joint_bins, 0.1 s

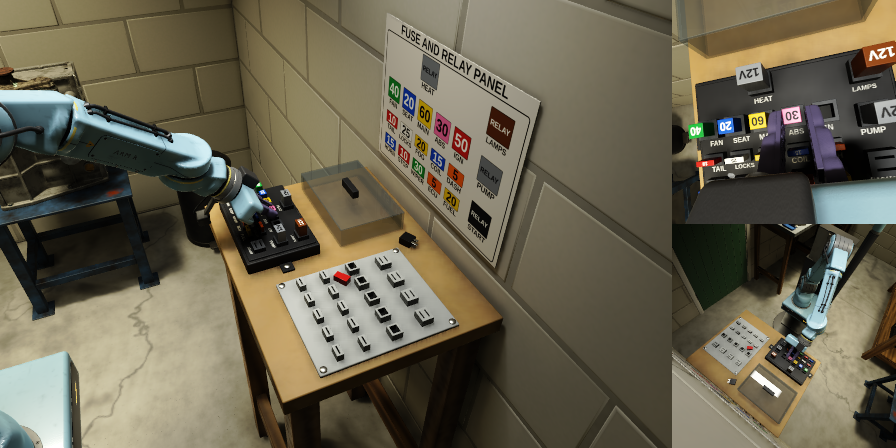R joints -35 24 -10 106 -62 20 72, 615 219 909, 70 1 -71, 2 -100 0, 19. Torso joints 353. Base. Camera 425 -567 1509, 31 71 -63, 92 -40 0

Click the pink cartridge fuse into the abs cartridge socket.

129 126 130 128 130 131 124 102 128 128 128 128
